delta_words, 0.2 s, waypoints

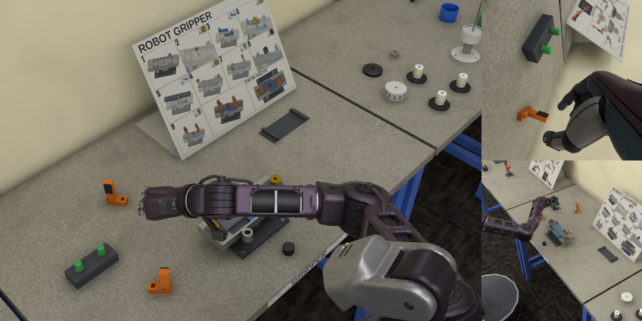R -173 933 834, -29 57 76, -94 0 -35, 20, tips 13 17 104, 13 62 105, 5 36 62, -8 34 55, -18 33 50. Base. Camera 1046, 0 70 72, 100 0 0

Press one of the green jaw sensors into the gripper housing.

R right 0 tipaway 0 open 1t500500501i500500501m500500500l500500500 B507525549
